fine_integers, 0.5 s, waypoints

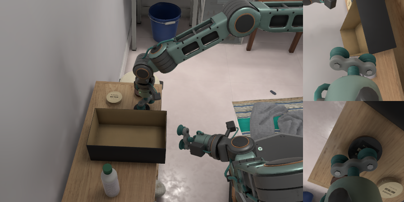R 690 -39 578, -1 0 -100, 58 82 0, 40. L 532 170 699, 85 -35 -40, -24 41 -88, 40. Camera 512 673 1419, 14 -65 -75, -98 -21 0
69016,-3921,57752,-9455,-29876,9,4000,53237,16950,69878,-9246,19401,-10479,4000

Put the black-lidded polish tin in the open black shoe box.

68971,-3973,57663,-9449,-29869,17,4000,53978,10249,62202,-11595,12540,-12618,4000
